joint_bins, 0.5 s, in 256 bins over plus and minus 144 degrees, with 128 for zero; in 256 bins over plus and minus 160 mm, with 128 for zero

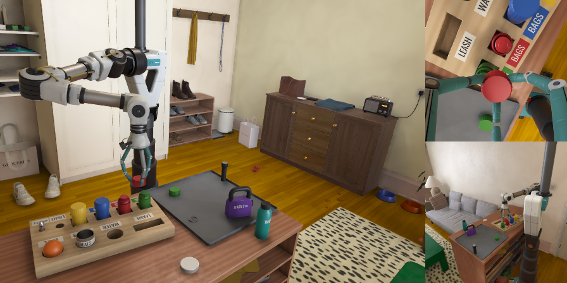R joints 55 80 -72 133 75 -82 -106, 395 -363 152, -1 0 -100, -93 36 1, 46, tips 0 -28 199, 25 15 199, -26 16 199. Torso joints 441. Base. Camera 1262 -1061 738, -56 75 -35, 78 62 8

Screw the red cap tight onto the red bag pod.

126 131 127 124 128 132 101 45 128 128 128 128 128 128 128 128 128 128 128 128 128
